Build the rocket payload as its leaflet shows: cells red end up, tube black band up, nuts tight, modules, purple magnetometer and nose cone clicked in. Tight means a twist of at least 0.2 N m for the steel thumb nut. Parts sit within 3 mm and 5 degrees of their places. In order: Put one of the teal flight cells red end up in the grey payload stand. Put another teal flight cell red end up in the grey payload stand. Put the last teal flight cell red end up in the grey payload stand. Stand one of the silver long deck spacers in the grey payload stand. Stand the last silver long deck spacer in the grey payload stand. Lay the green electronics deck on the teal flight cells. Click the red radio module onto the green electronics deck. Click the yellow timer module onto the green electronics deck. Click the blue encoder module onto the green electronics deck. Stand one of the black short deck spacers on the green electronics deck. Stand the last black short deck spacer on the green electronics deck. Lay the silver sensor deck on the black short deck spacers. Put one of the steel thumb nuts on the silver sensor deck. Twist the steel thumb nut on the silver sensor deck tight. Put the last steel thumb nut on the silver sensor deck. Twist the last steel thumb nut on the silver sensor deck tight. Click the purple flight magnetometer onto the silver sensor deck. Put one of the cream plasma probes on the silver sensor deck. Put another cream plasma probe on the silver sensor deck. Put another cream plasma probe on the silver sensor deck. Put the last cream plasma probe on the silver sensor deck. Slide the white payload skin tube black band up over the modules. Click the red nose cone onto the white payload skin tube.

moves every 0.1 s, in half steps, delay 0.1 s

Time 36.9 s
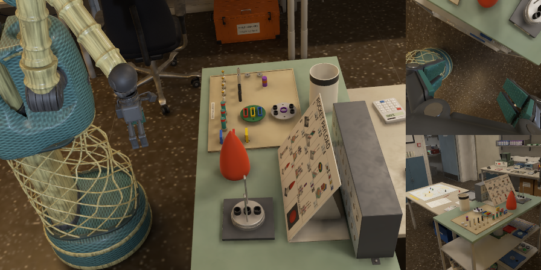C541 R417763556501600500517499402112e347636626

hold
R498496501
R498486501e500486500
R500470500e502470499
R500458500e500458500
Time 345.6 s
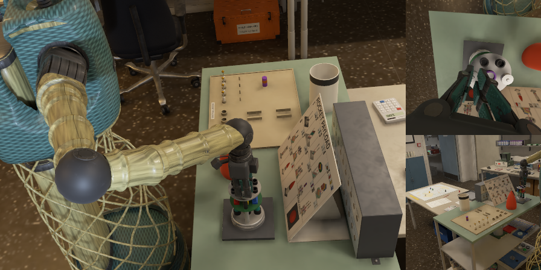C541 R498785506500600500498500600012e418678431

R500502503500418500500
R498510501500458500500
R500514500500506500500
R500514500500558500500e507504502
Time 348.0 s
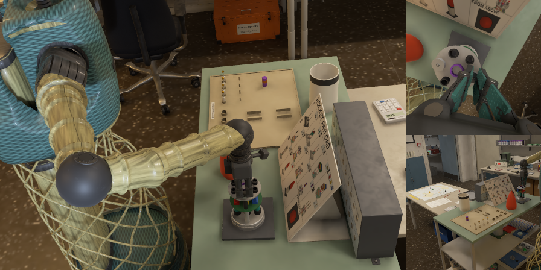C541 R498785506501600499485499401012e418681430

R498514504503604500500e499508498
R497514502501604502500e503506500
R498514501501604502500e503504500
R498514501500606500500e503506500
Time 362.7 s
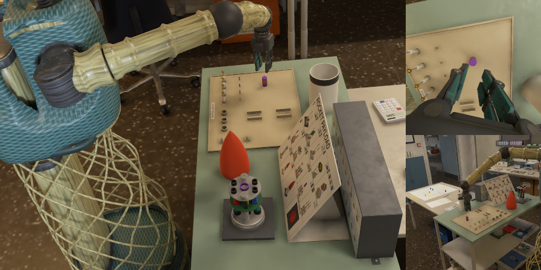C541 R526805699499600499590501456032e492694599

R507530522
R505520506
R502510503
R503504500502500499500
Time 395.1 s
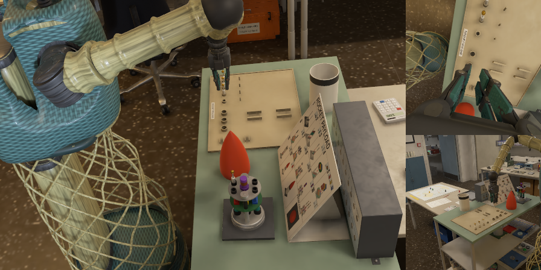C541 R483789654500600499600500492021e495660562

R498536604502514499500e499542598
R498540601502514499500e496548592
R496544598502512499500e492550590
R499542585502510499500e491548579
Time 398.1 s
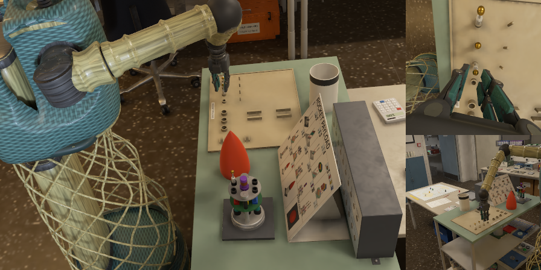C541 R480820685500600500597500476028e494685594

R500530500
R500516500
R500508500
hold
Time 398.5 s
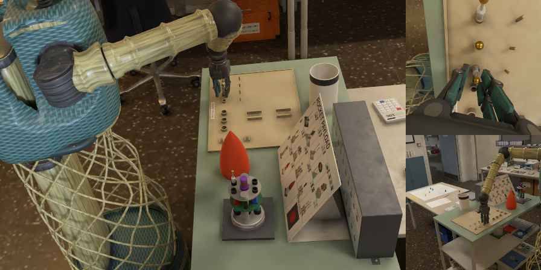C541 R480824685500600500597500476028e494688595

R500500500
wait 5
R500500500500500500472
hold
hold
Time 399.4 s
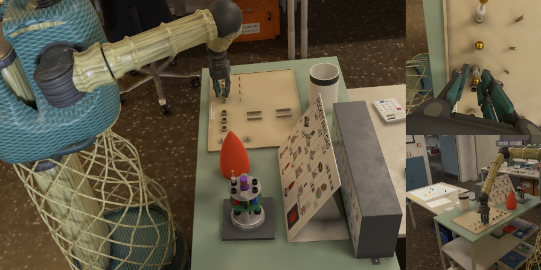C541 R480825685500600500597500476023e494688595

hold
hold
hold
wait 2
R498484501
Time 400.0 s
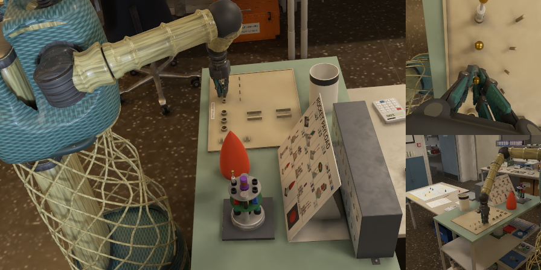C541 R480825685500600500597500476011e494688595

R499466498
R500438487500502500500e503454478
R500418472500504500500e506442457
R503414449500506500500e507430438
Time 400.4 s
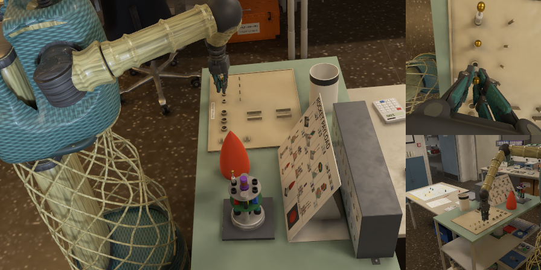C541 R480813683500600500597500475011e494679590

R503422426500506500500e508430423
R503432411498506501500
R503440403498506501500
R505448399498506501500e500444406
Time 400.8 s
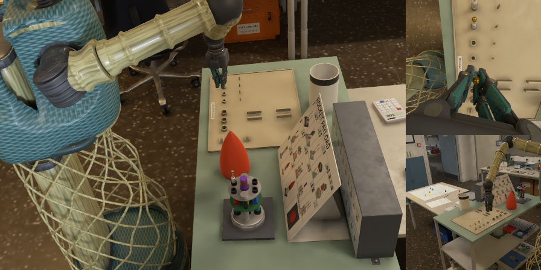C541 R481797665501600501596499471011e495663573

R503452398498508501500e499454396
R504454395498508501500e494454395
R505458394498508501500e488454397
R505460394498508501500e484458396
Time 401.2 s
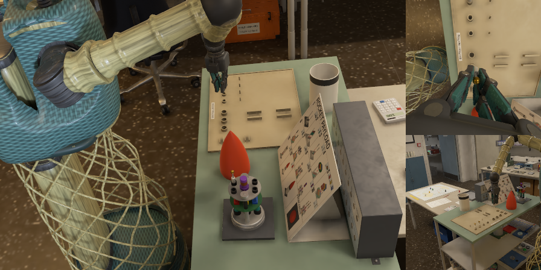C541 R482787643501600501594500465011e493653550

R502462394498506501500e478462395
R504464392498506501500e473466391
R503468391498508501500e469470390
R503468391498508501500e465474388
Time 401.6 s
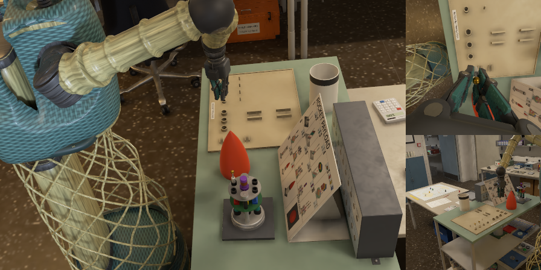C541 R483779617501600501592500460011e487645526

R504470389498508501500e458478385
R506472391498508501500e452482388
R504474389498508501500e446486387
R504474389497508500500e441490386
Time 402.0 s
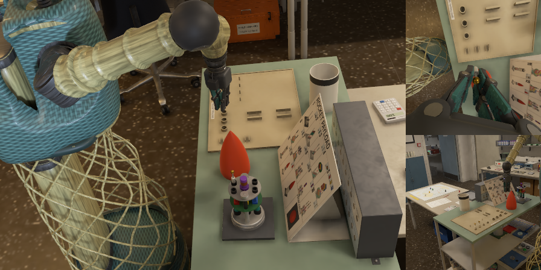C541 R484773596500600501589500455011e477641501

R504474389497508500500e433494387
R504476389498508501500e428502386
R504478389498508501500e422510388
R504480389497508500500e417516389
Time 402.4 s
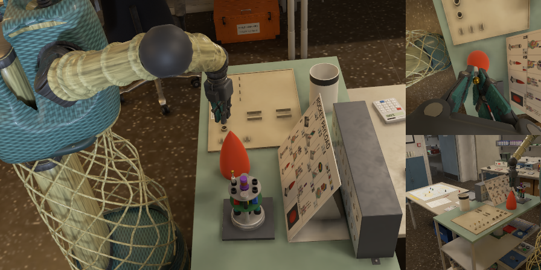C541 R485768572500600501587500450011e461641476

R504480389497508500500e411524394
R504482389498508501500e407530398
R504484389497508502500e403540400
R506486388496506501500e403552406
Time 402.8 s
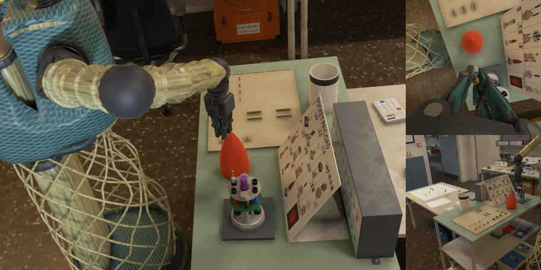C541 R486764548500600501583501445011e440649452

R506488388497506500500
R504492389497506500500
R504496392497506500500e403588429
R504502408496506501500e417594441
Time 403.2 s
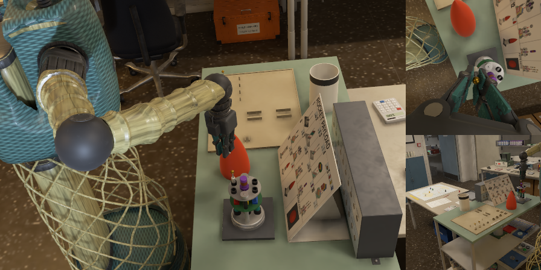C541 R487762525501600502581500441011e417666433

R505508422496506501500
R505514435
R502528455e464598477
R500544474498502501500e483576488
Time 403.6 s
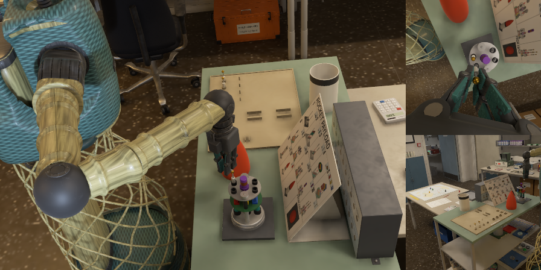C541 R488765511500600501579500439011e404689425

R498560488e502520499
R499564498
R498548501
R498530504
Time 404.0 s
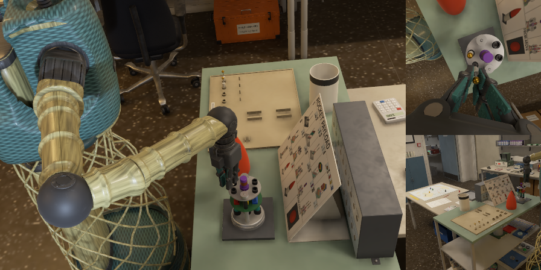C541 R487777509499600500579500439011e407688426

R500516503
R500508500
hold
R500500500
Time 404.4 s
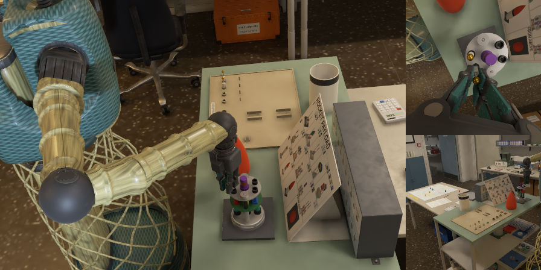C541 R487780509500600500579500439011e407687426

hold
hold
hold
hold
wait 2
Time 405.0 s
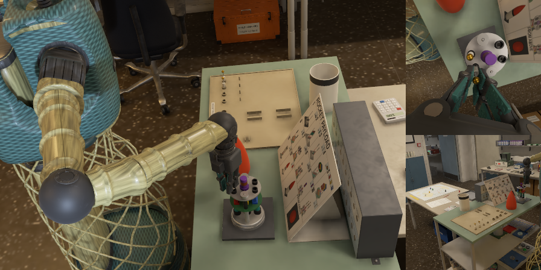C541 R487780509500600500579500439011e407687426

hold
hold
hold
R500498503
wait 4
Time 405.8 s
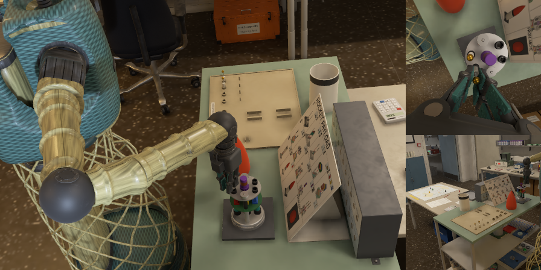C541 R487780509500600500579500439011e408687426

R500502500
R502506499
R500508500
R500508503
R500508503
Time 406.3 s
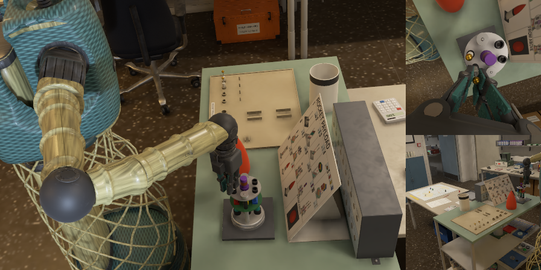C541 R488781509500600500579500439011e409686426

R500508500
R498510501
R498510501
R500508503
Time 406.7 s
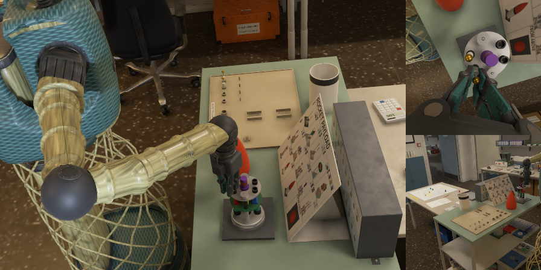C541 R488783509500600500579500439011e409685427

R500508503
R498508501
R498506501
hold
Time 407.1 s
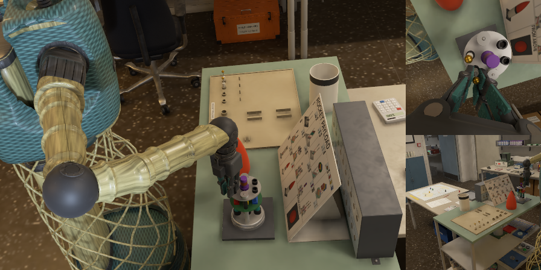C541 R488784509500600500579500439011e410685427

R500500500
hold
hold
hold
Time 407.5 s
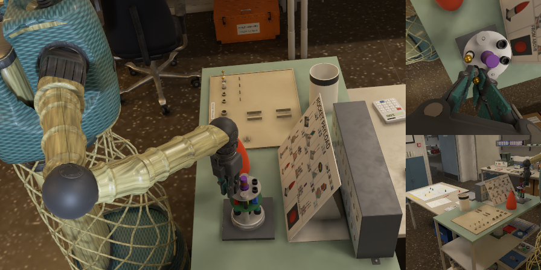C541 R488784509500600500579500439011e410685427

hold
hold
R500500503500498500510
hold
hold
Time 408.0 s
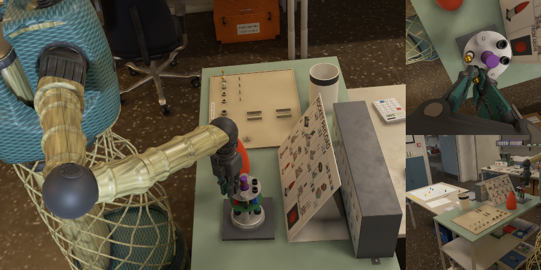C541 R488784509500600500579500439020e410685427

hold
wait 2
R498484501
R498466501e481518492
R500442503e473550488
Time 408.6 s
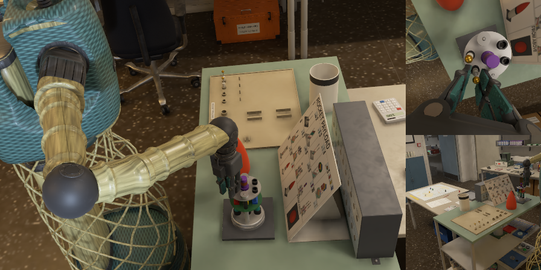C541 R488782509500600500579500439021e408687426

R500424503e469564486
R500428503e481542492
R500444510e500504500
R498464540498498501500e537446514
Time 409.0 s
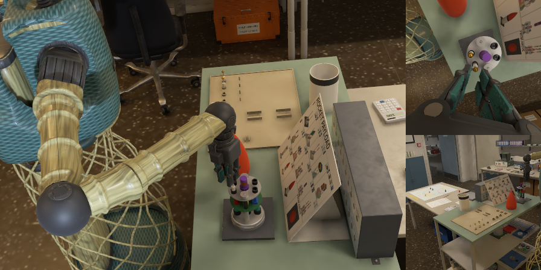C541 R488768509500600501579500439021e403696424

R497478571
R496490592498496501500
R497496602500496500500
R496502608500494500500
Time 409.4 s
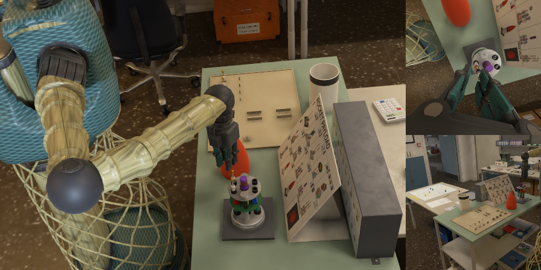C541 R487764524500600499581500441021e421671433

R494506609502494499500e601420576
R496512608503494500500e600438581
R496514608503494500500e601446589
R497514609503494500500e599456593
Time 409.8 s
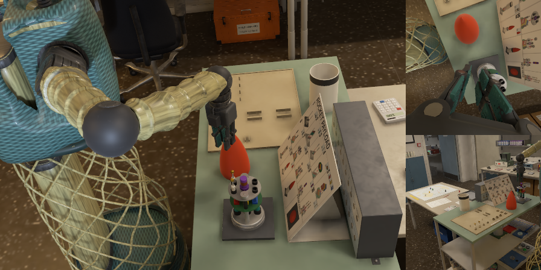C541 R486766548500600499583500445021e444655452

R496514611503494500500e594466599
R496516611502494499500e589474600
R497518609502494499500e585482604
R497518609503494500500e579488606
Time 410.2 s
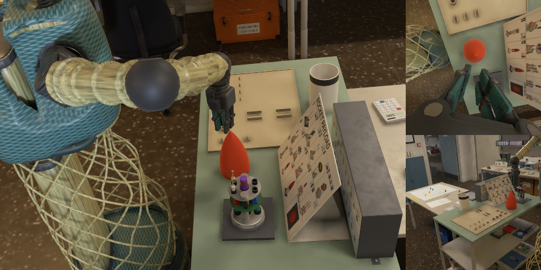C541 R486769571500600499586499449021e465649475

R497518609503494500500e573494608
R497520609502494499500e567500607
R497520609502492499500e561504610
R497522609503492500500e554508610
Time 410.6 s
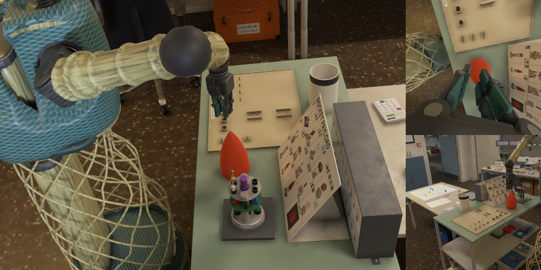C541 R485774595500600499588499453021e480648500

R497522609503494500500e548512610
R497522609502494499500e543516609
R499522608502494499500e537520608
R499524608502494499500e533524606
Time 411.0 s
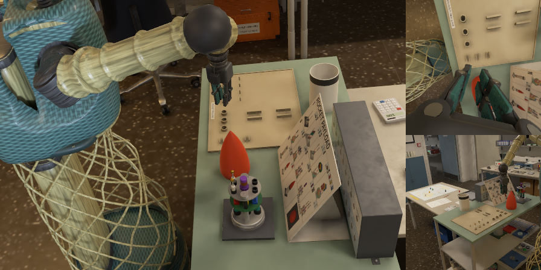C541 R484778618500600499590500457021e489651524

R497526609502494499500e529526607
R497526609503492500500e524528604
R499526608503492500500e517530602
R499526608502494499500e514534601
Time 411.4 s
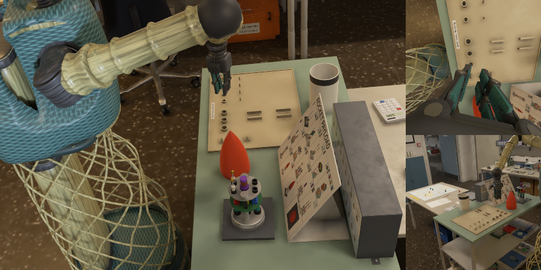C541 R483784641499600499593500462021e495657547

R499528608502494499500e510538599
R499530608502494499500e506538597
R498532606502494499500e502542596
R499532605502494499500e498544594
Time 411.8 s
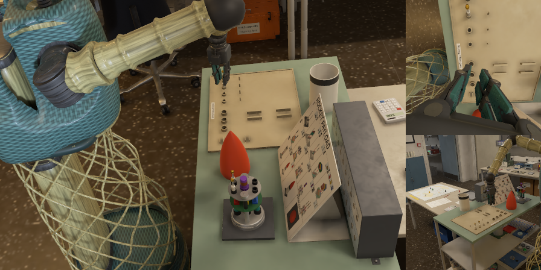C541 R483790665499600499594500466021e496666569

R499534605502494499500e494548592
R499536605e489550593
R498538604503496498500e485550591
R499538592503494498500e484548579
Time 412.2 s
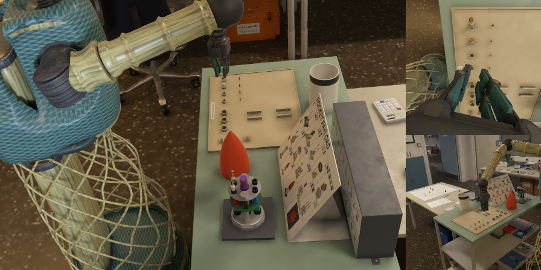C541 R482798690499600499596501470021e494676589

R500538577e483546569
R503532552502498499500e487536548
R501524530e492526529
R503516513e497516512
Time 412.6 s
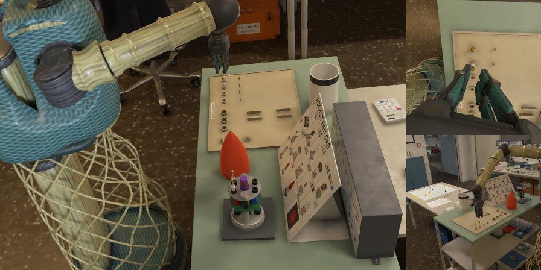C541 R482805702499600499596501473021e491685600

R501510504e499510506
hold
R502502499
R502500499
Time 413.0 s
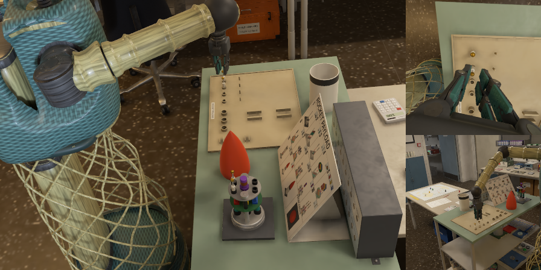C541 R482807703500600500596500473021e491686600

hold
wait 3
R502500499
hold
hold
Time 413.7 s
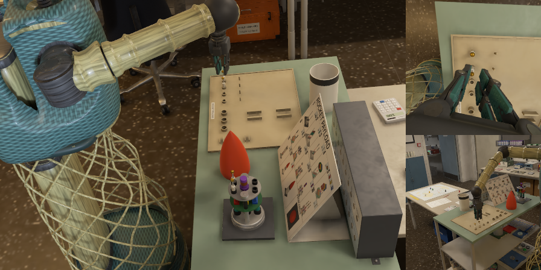C541 R482807703500600500596500473021e491686600

hold
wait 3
R494508489500498500507
R490516477
R490530477
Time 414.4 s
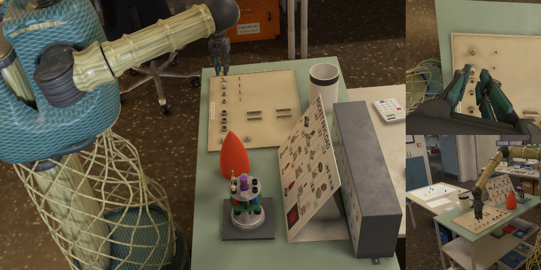C541 R481809700500600500596500473028e492686599

R491544482e503524500
R493556491e501536507
R499560496e499540511
R500548500e497532512
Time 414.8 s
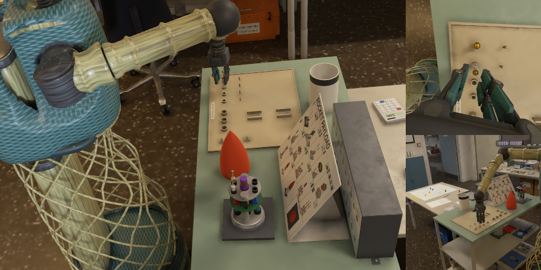C541 R480820698500600500596500473028e492692600

R500530500e497522510
R500516500e500514503
R498508501e500510503
R500502500
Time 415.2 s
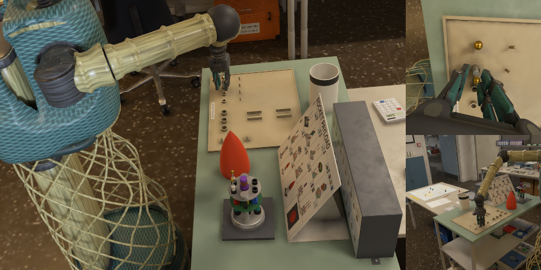C541 R480824698500600500596500473028e492695601

hold
hold
hold
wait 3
R500500500499500498472
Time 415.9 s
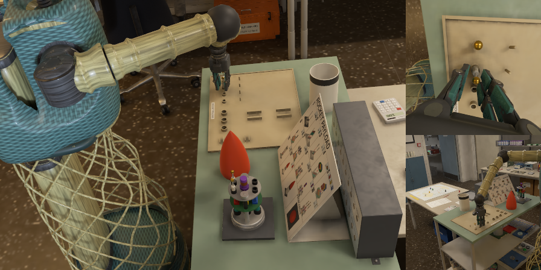C541 R480825698500600500596500473028e492696601

hold
R498498501500500500500
hold
hold
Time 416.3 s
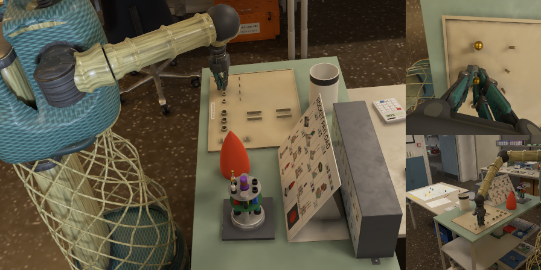C541 R480825698500600500596500473011e491695601

R500500500
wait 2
R500484500
R500466497
R502440486500498500500e507456477
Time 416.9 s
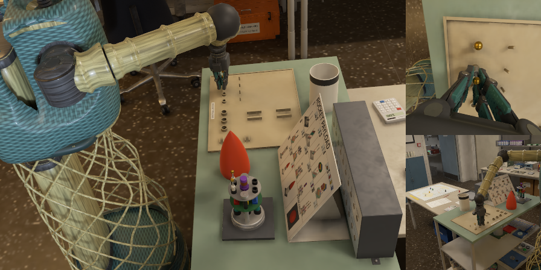C541 R480821698500600500596500473011e492692601

R505424471500494500500e512444457
R509420444500492500500e518440435
R512428422498490501500
R514438408498488501500
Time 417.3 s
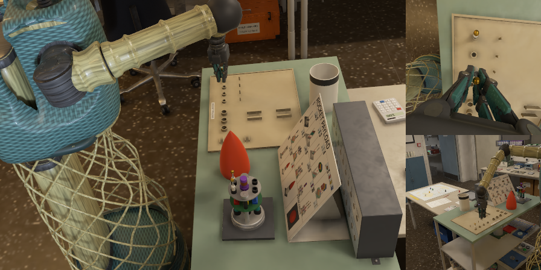C541 R482805687501600500598499479011e495679588

R514444402498488501500e514446405
R515450399498488501500e514458395
R516454395500486503500e508458394
R517458392498486501500e502458396
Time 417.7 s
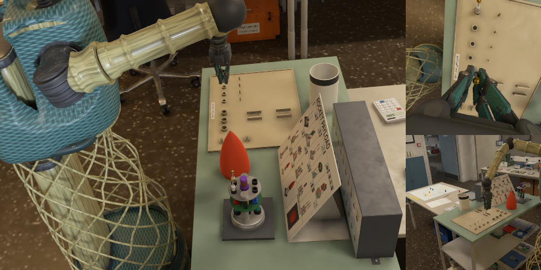C541 R485794665501600501599499488011e497668566

R515460394498486501500e496460396
R515464394498486501500e492466394
R515464394498486501500e489470389
R517466392498486501500e483472388
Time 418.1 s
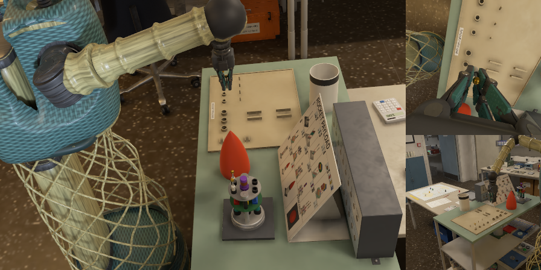C541 R488785642501600501600499499011e495660543

R516468391498486501500e477472388
R516470391498486501500e473478389
R516470391498486501500e467482388
R517472390498486501500e462486387
